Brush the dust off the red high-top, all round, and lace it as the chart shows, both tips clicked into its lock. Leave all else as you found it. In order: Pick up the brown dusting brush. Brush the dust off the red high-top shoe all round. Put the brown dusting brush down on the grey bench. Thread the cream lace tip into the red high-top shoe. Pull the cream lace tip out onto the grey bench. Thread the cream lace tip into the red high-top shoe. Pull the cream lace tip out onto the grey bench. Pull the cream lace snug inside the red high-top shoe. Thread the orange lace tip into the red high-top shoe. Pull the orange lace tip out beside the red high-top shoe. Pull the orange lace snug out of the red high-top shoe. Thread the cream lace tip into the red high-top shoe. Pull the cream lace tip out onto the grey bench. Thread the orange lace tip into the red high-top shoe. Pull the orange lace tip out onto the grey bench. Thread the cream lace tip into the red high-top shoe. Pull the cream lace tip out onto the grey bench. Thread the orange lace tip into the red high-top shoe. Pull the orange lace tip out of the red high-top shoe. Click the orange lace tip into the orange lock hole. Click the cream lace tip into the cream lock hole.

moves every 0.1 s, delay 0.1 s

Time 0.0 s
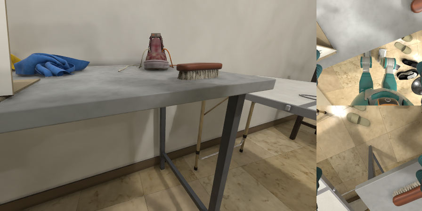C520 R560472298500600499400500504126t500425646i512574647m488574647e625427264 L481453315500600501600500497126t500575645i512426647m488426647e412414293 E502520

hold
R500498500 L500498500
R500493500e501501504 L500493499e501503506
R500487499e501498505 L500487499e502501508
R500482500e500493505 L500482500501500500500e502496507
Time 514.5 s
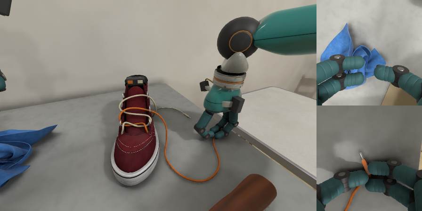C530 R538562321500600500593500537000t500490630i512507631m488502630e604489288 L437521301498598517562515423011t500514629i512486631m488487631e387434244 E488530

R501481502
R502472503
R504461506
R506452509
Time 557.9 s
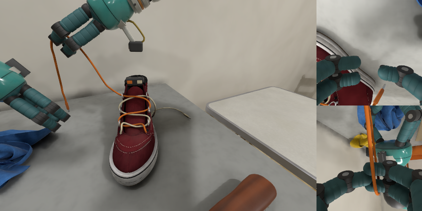C530 R457507321415552492509500400000t500495628i512501630m488501630e577470301 L448543313546587520426525563020t500519629i512482630m488482631e380469243 E488530

hold
hold
hold
hold
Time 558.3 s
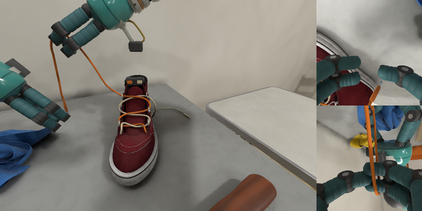C530 R457507321415552492509500400000t500495628i512501630m488501630e577470301 L448543313546587520426525563020t500519629i512482630m488482631e380469243 E488530

hold
hold
hold
hold
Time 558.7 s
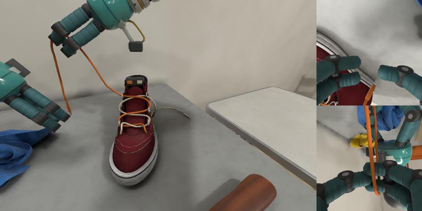C530 R457507321415552492509500400000t500495628i512501630m488501630e577470301 L448543313546587520426525563020t500519629i512482630m488482631e380469243 E488530

hold
hold
hold
hold
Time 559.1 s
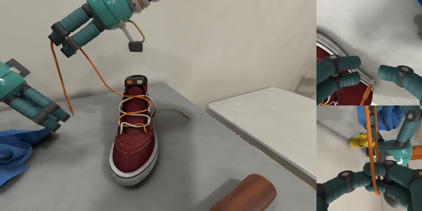C530 R457507321415552492509500400000t500495628i512501630m488501630e577470301 L448543313546587520426525563020t500519629i512482630m488482631e380469243 E488530

hold
hold
hold
hold
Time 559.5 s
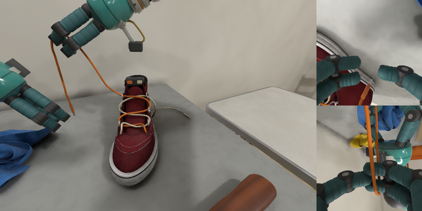C530 R457507321415552492509500400000t500495628i512501630m488501630e577470301 L448543313546587520426525563020t500519629i512482630m488482631e380469243 E488530

hold
hold
hold
hold
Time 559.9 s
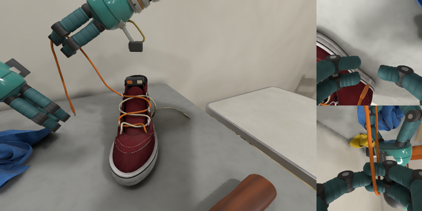C530 R457507321415552492509500400000t500495628i512501630m488501630e577470301 L448543313546587520426525563020t500519629i512482630m488482631e380469243 E488530

hold
hold
hold
hold
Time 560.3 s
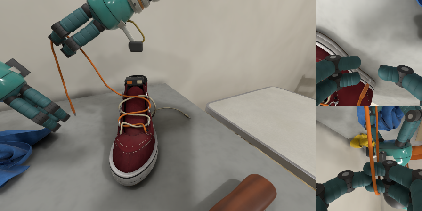C530 R457507321415552492509500400000t500495628i512501630m488501630e577470301 L448543313546587520426525563020t500519629i512482630m488482631e380469243 E488530

hold
hold
hold
hold
hold
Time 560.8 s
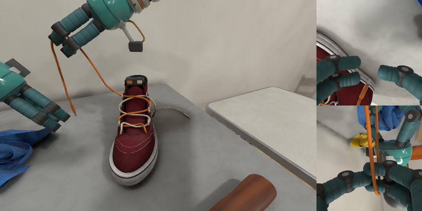C530 R457507321415552492509500400000t500495628i512501630m488501630e577470301 L448543313546587520426525563020t500519629i512482630m488482631e380469243 E488530

hold
hold
hold
hold
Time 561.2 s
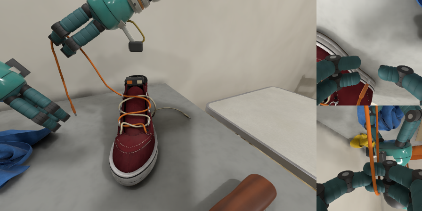C530 R457507321415552492509500400000t500495628i512501630m488501630e577470301 L448543313546587520426525563020t500519629i512482630m488482631e380469243 E488530

hold
hold
hold
hold
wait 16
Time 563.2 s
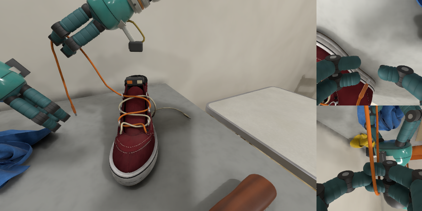C530 R457507321415552492509500400000t500495628i512501630m488501630e577470301 L448543313546587520426525563020t500519629i512482630m488482631e380469243 E488530

hold
hold
hold
hold
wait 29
